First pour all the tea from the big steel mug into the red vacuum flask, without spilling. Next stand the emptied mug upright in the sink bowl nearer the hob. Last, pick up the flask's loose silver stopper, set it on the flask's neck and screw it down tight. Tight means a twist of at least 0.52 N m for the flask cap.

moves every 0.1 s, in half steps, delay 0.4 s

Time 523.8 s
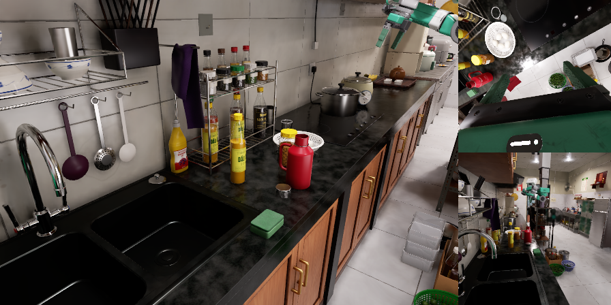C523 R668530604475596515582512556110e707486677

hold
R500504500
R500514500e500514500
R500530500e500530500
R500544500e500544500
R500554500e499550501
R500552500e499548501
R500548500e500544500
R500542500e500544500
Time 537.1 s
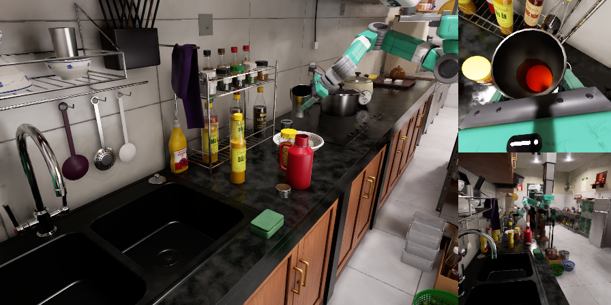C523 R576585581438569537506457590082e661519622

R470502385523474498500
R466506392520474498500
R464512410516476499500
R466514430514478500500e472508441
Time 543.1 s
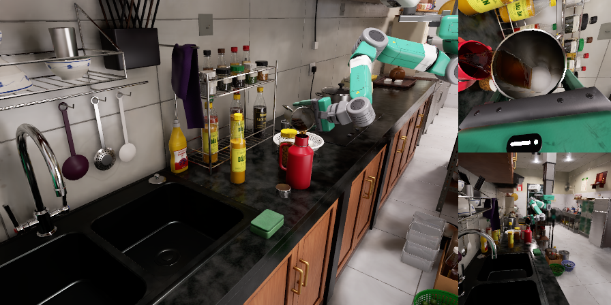C523 R560584528426524563477403509082e631525559

R500494497508500500500
R500494497508500500500
R499492496511500500500e501498480
R500492494514500500500e501498475
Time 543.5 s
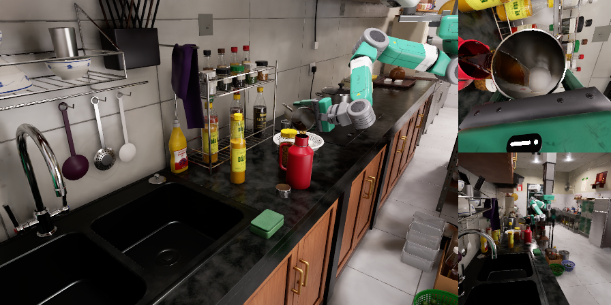C523 R560583527426520564477403505082e631525557

R500490492517500500500
R502490493517500500500
R502490493516500502500
R500492494513500502500
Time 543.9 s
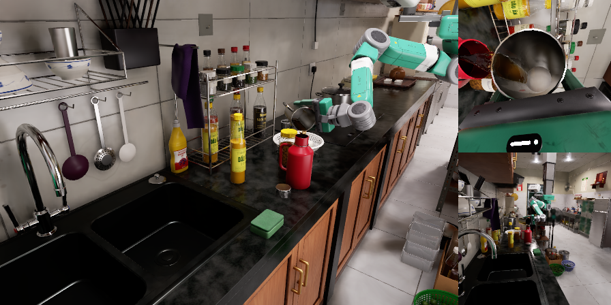C523 R560582527426516565478403498082e632524554

R499496496508500500500
hold
hold
hold
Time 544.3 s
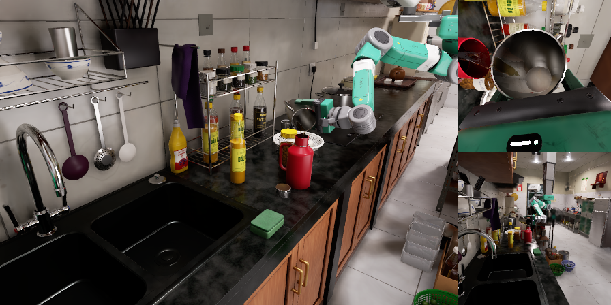C523 R560580525426508566478403487082e632525551

hold
hold
hold
hold
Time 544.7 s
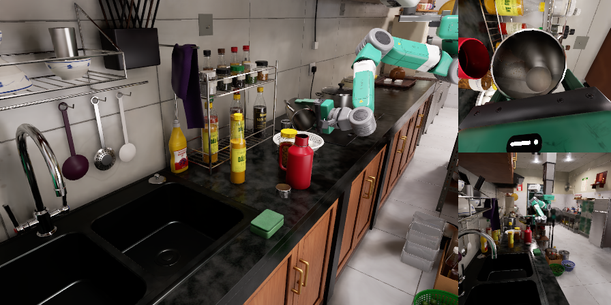C523 R560580525426507567478404485082e632525550

hold
hold
hold
hold
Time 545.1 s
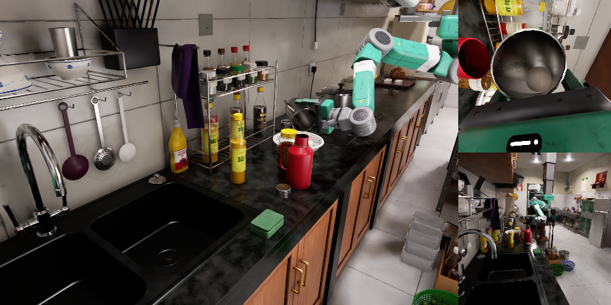C523 R560580525426507567478404485082e632525550

hold
hold
hold
hold
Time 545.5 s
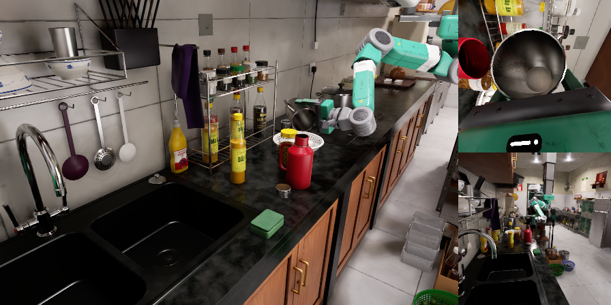C523 R560580525426507567478404485082e632525550

hold
hold
hold
R500500506494506500500
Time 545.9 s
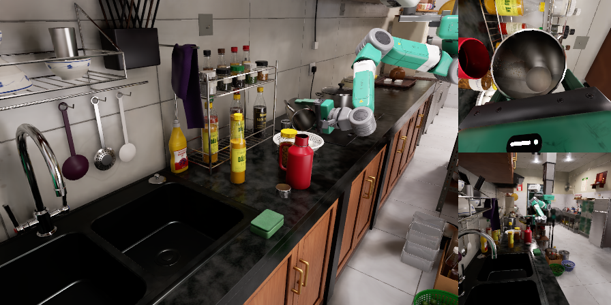C523 R560580525426507567478404485082e632525550

R500500514487510501500
R498500521476516501500
R499500525465520501500
R498498527456524503500
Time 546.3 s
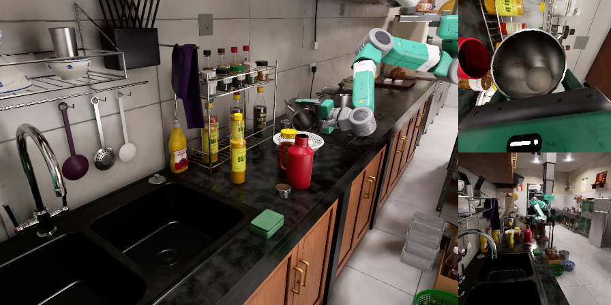C523 R560580525426507567478404485082e632525550

R499498525449524507500
R498498524446524510500
R499498520446522510500e503492547
R500498517446522513500
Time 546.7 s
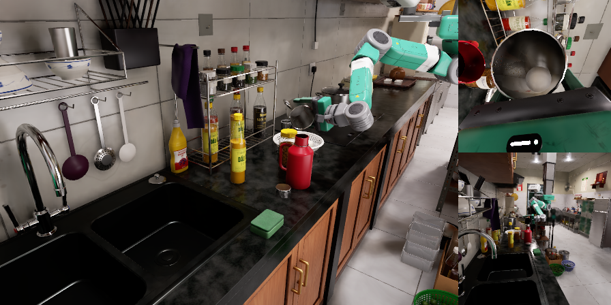C523 R560580529434520572478403506082e631525555

R500496514444522514500
R498496513446520516500
R497494511447520520500
R496494510449520521500
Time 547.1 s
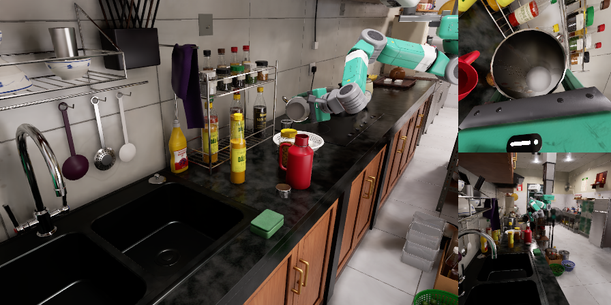C523 R560579533444542571487411543082e632524565

R496494510450520523500e511504555
R496492507450520526500
R496490507451522527500
R496490507453522528500
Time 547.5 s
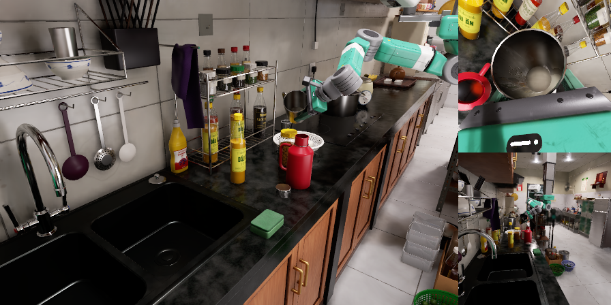C523 R560579535447561559506433574082e633526576

R496488507455524529500
R497490506460524527500
R496490504467522523500
R496492504477518519500
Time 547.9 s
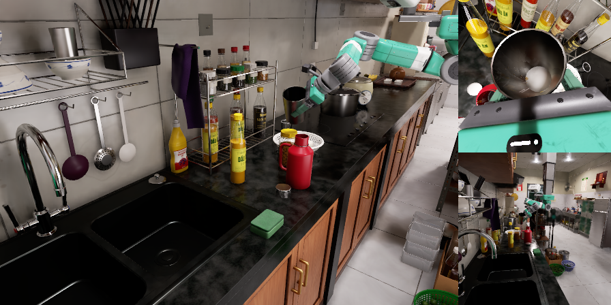C523 R559577537443569545527464589082e635528587

R499494501485512514500e504502510
R499498501493508507500
hold
R500498500
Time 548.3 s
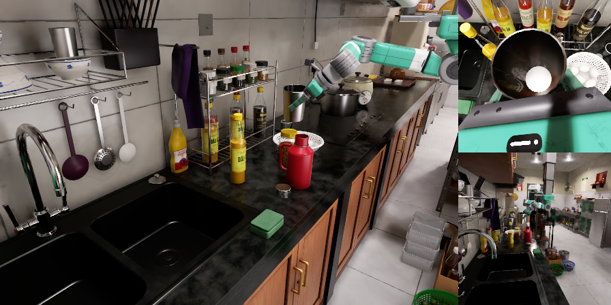C523 R558575538437569536544494589082e637532593

hold
hold
R500500500
hold
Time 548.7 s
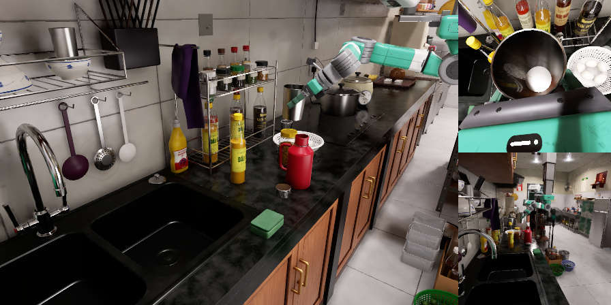C523 R558575538436568536549500587082e637531593

hold
hold
hold
B501503500
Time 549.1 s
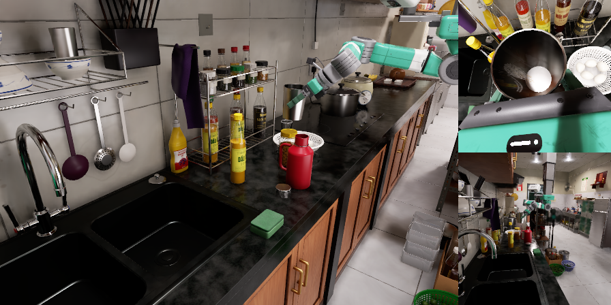C523 R558574538436568536549500587082e637531593

B502509500
B503516500
B505523500
B506528500
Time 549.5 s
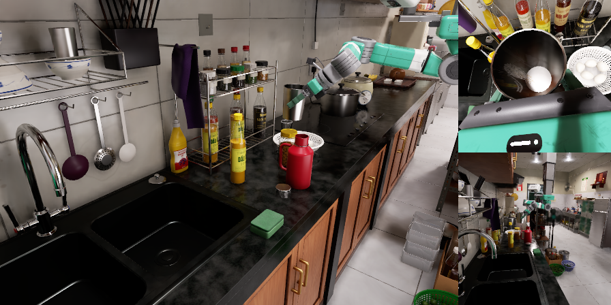C523 R558575538436568536549500587082e637531593

B506533499
B507539499
B509544499
B510548500
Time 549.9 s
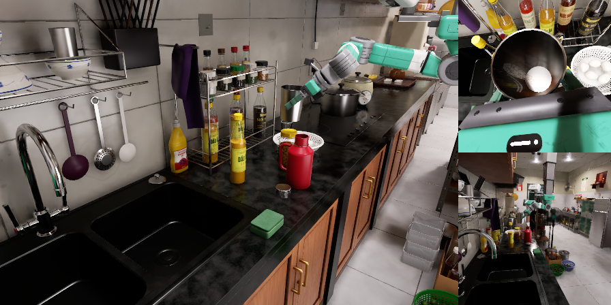C523 R553575533436568536549500587082e631531586

B510552500
B510557499
B511560499
B512564499
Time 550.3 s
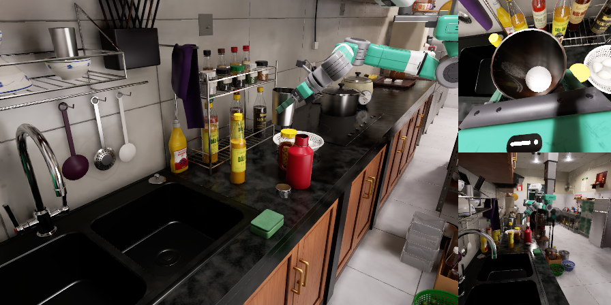C523 R542574519436568536549500587082e620531572

B513567499
B513569499
B513571499
B514574499
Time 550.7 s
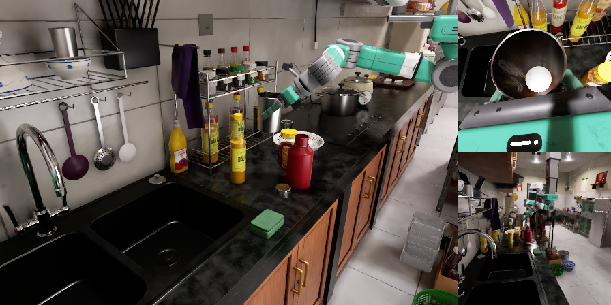C523 R527575500436568536549500587082e604531552

B514575500
B514575500
B514575499
B514574499
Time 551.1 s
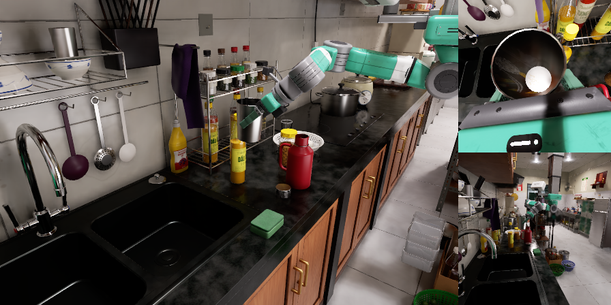C523 R508575477436568536549500587082e585531529

B513573499
B513571499
B513570499
B513569499
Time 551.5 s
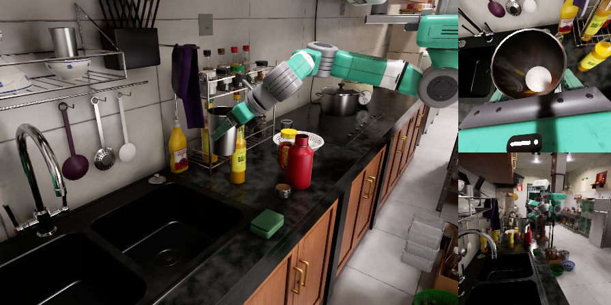C523 R487574452436568536549500587082e564531503

R500500500 B512567499
B511563499
B510559500
B510555500
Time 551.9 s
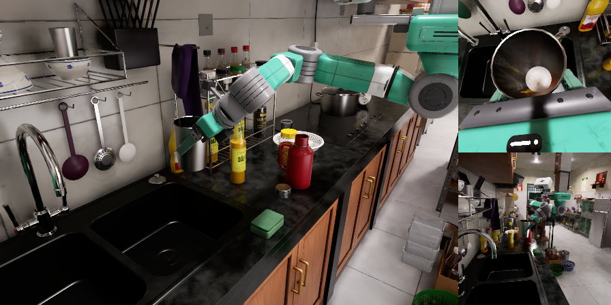C523 R468574429436568536550500587082e546531480

B510551499
B508545499
B507541499
B506536500
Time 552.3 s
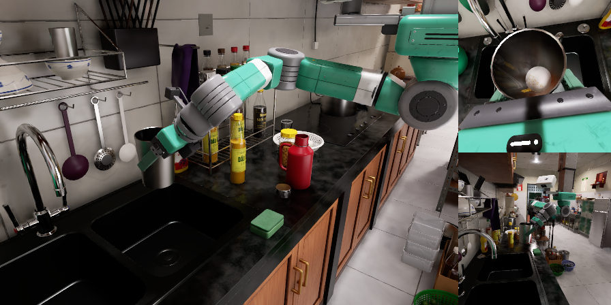C523 R451575408436568537550500587082e529531460

B506531500
B505525500
B503519500
B502514500
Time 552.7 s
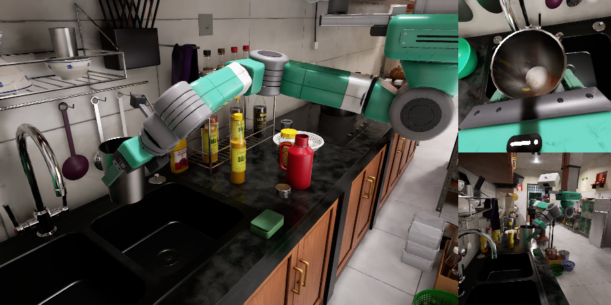C523 R439575394436568537550500587082e518531446

B502508500
hold
hold
hold
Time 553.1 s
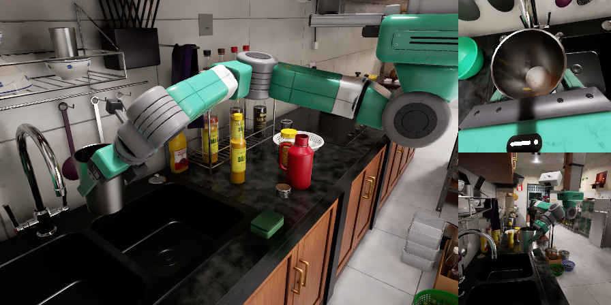C523 R433575386436568537550500587082e513531439

hold
hold
hold
hold
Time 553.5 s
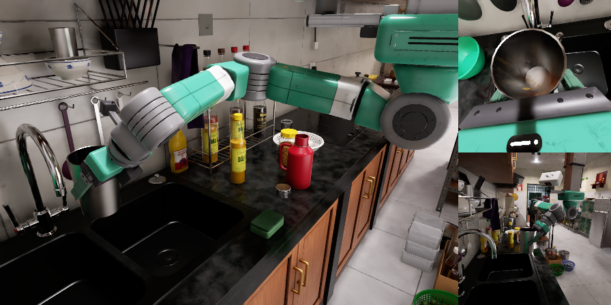C523 R432575385436568537550500587082e512531439

hold
hold
hold
hold
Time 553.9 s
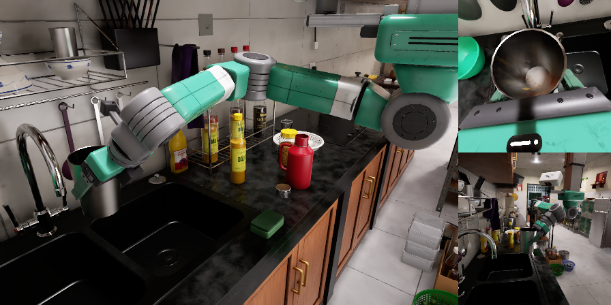C523 R432575385436568537550500587082e512531439

hold
hold
hold
R505502514500506500500
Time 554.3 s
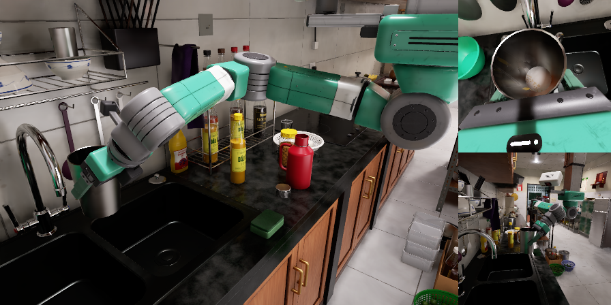C523 R432575385436568537550500587082e512531439

R511508531500514500500
R518522551500524500500
R524536566500528500500
R528552579500532500500
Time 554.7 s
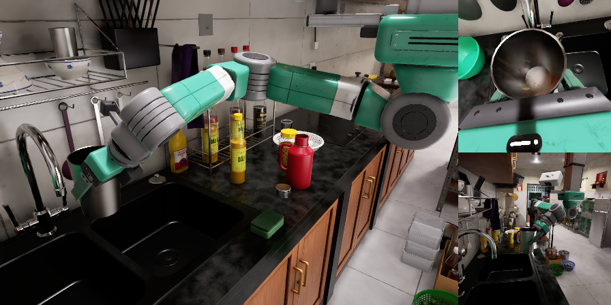C523 R432575385436568537550500587082e512531439

R529566586500534500500
R529578580501532499500e511534526
R528586576503530500500
R525588573501528501500
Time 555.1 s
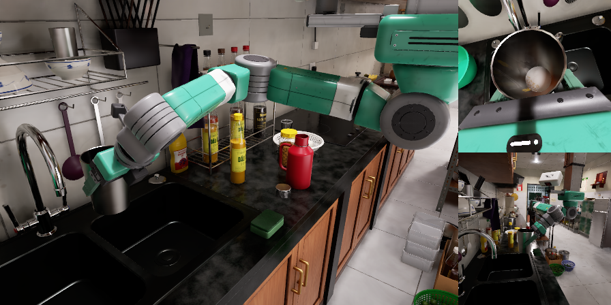C523 R436580396443568546563500578082e514535444

R525590570500526500500
R525590567500524500500
R524592563500522500500
R525594564500522500500
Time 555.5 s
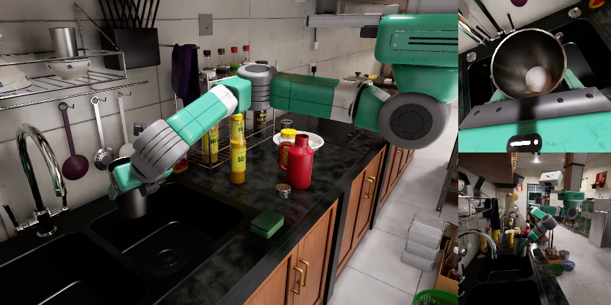C523 R441595411454567558578500562082e516543449

R525594564500520500500e515550513
R525592564500520500500e515542513
R524592563500520500500
R524592563500520500500
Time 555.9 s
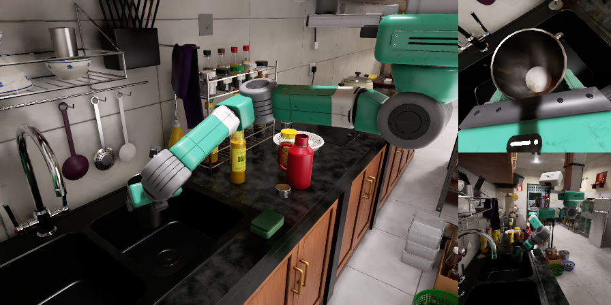C523 R446613424464568564587500549082e520554453

R525590564500520500500
R525590567500518500500
R527590566500518500500
R528588567500518500500
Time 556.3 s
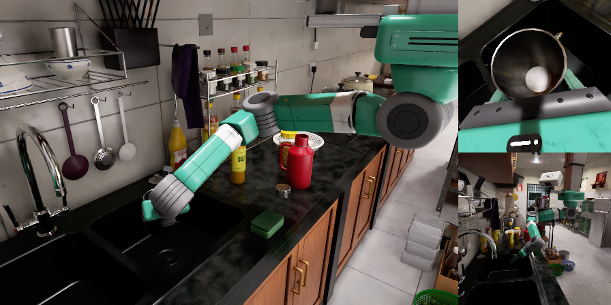C523 R451632437473568569593500536082e523563456

R528584567500518500500
R527580569500516500500e520536501
R525574567500514500500
R524560557500512500500
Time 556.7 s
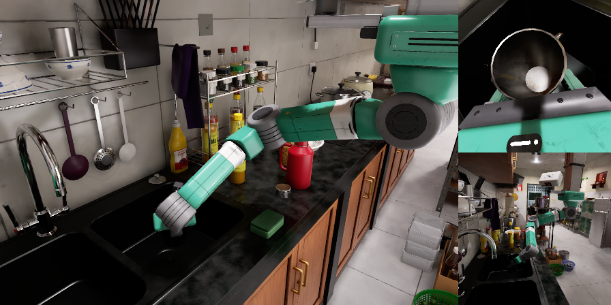C523 R456650450483567572597500523082e527574457

R519548546500512500500
R515534536500508500500
R509524524500506500500
R505512514
